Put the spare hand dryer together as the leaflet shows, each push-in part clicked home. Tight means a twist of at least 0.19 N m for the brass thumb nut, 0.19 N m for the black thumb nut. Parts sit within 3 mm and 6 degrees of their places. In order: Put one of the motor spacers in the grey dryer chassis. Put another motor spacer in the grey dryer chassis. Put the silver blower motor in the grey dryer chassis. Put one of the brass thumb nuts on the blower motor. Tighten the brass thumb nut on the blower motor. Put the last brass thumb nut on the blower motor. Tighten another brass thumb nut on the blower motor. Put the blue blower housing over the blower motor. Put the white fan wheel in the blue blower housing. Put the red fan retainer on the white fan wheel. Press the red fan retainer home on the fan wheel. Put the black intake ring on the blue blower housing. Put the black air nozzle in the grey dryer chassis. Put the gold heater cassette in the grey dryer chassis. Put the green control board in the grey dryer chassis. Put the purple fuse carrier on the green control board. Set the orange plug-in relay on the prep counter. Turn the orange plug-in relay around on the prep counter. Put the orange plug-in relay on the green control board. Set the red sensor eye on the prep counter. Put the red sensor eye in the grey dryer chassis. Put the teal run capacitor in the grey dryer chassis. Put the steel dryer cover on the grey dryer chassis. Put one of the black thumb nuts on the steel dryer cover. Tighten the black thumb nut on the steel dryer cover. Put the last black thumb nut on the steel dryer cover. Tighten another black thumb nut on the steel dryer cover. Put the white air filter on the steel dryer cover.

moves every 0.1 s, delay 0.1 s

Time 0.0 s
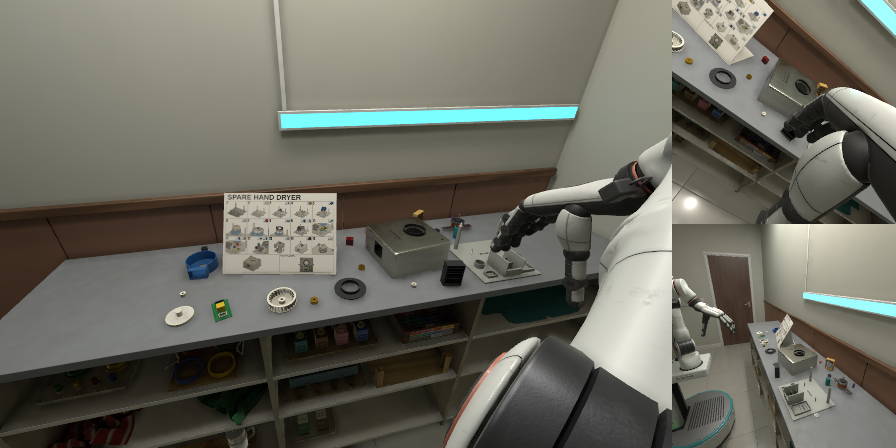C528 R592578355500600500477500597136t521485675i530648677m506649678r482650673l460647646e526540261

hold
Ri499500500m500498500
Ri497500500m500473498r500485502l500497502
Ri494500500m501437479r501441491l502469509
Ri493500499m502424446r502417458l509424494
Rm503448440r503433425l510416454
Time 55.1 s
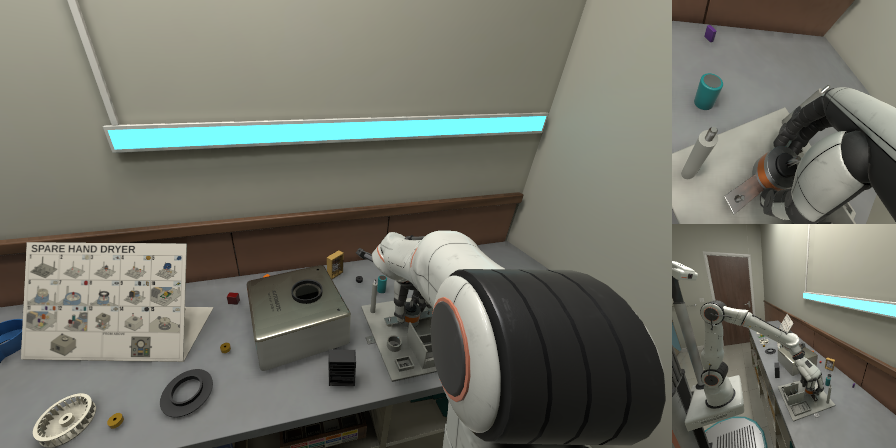C528 R554650399500600499575501566056t522528677i534605678m509605677r486558589l470555582e531541280

R501477499r500500503l500501502
R501469499r500500503
R500468500
R500474500r500499502
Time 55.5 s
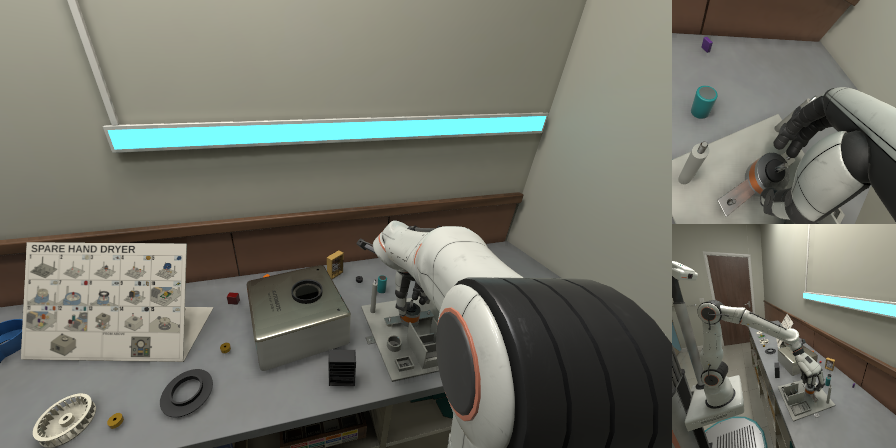C528 R554641399500600499575501566056t522528677i534605678m509605677r486558592l469555584e531540277

R500485499
R500494500
hold
hold
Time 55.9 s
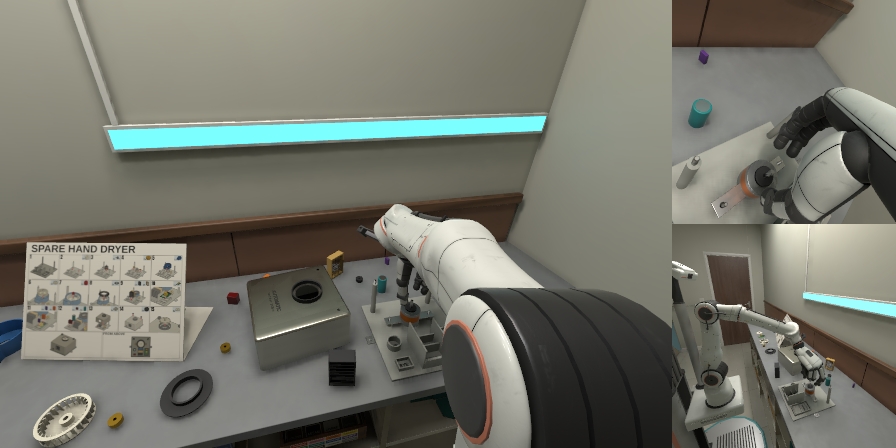C528 R554633399500600499575501566056t522528677i534605678m509605677r486557594l469556585e531540275

hold
R499488498t500505500i500495500m500495500
R496476497t500511500i500489500m500490500
R483471492500497500500t500504500i499498500m500499500r500500499
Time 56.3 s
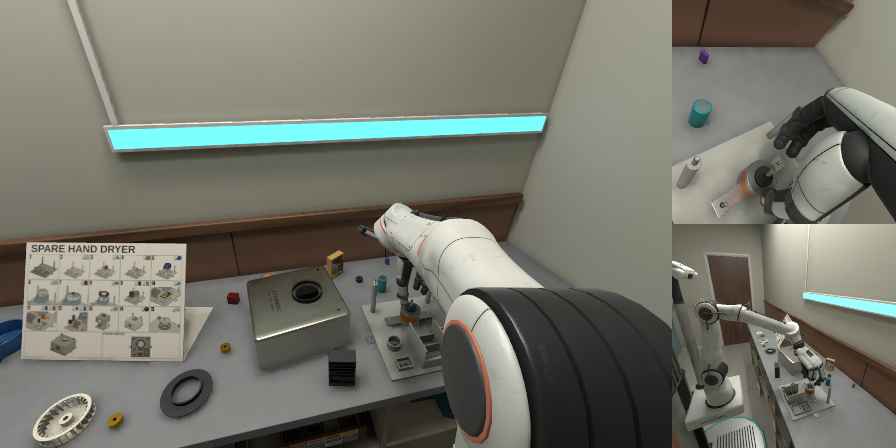C528 R554632399500600499575501566053t522529677i534604678m509604677r486557594l469556585e531540274

R468477487500495500500t501515497i499493499m500494499r500501497l501500497
R458486482500494500500t500502500i500496500m500496500r500501500l501500500
R453496480500494500500t499501500m500496500r500500501
R451500479500494500500t500502500i500498500m500498500r500500501l500500501
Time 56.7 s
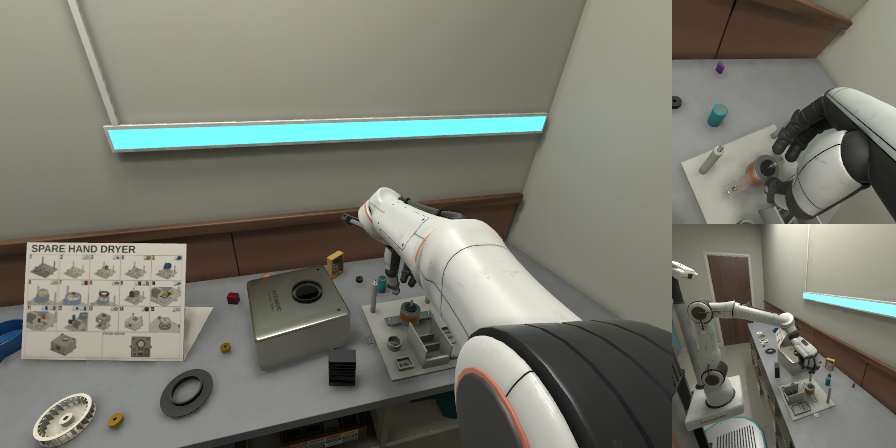C528 R542622394500600500571500571031t522542675i533595678m509596677r486558592l470556583e531539266

R451500480500493501500t501519495i499491497m500492497r500500496l500501497
R452500480500493501500t500502500i500498500m500499500r499500500l501500500
R451500479500493501500t499492502i500503501r500500502l500500501
R451501479499493501500m500504502
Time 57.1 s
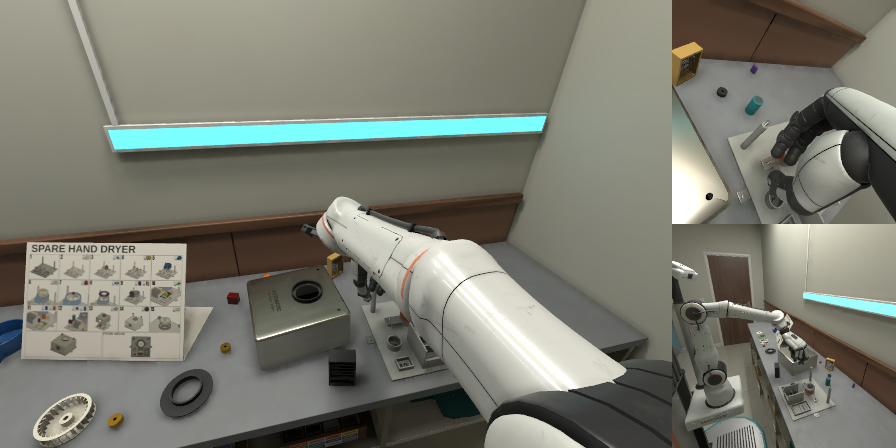C528 R517622384501600501563498578021t522548674i533590677m509591676r486557592l470556583e533540258

R452500480499493502500r500500501l500500501
R451501480499493502500
R451500480500493501500
R451500480500493501500
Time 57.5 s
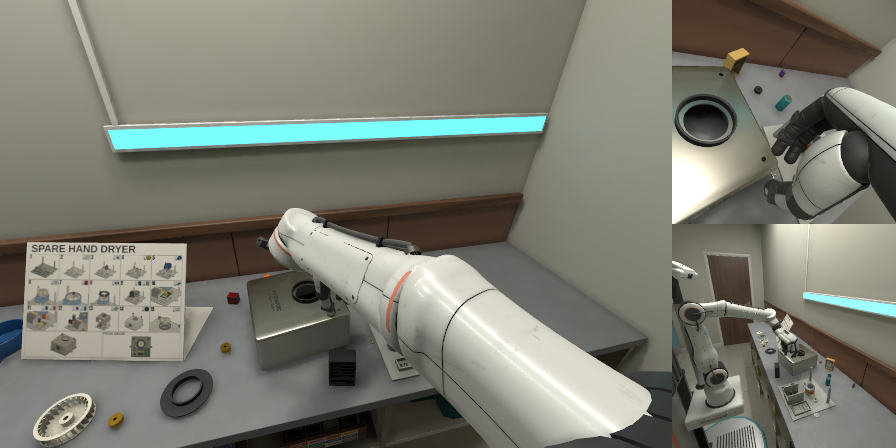C528 R498622377501600502555498583033t521539677i533594678m509594678r486557594l470556585e535540257

R452501480499493501500
R451501480499493501500
R451500480499493501500
R452500480499493501500
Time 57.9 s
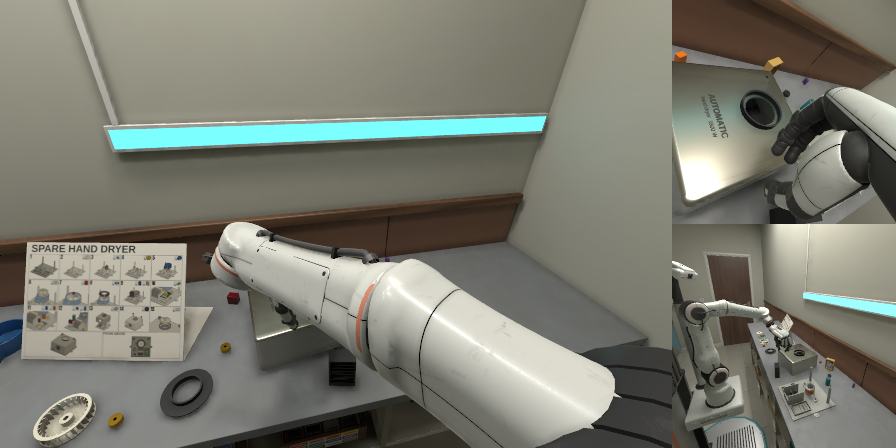C528 R477622368501600503547497588033t521539677i533594678m509594678r486557594l470556585e535539260

R451501479500493502500
R452500480500493502500
R452500480499493501500
R452500480499493501500
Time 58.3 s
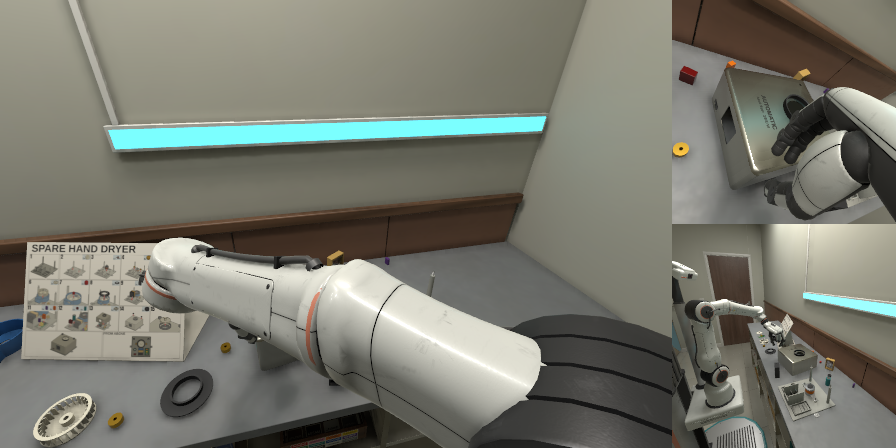C528 R455622359501600504537496593033t521539677i533594678m509594678r486557594l470556585e530539265

R451500480500493501500
R451500480500493501500
R451501481500493501500
R452500481500493501500
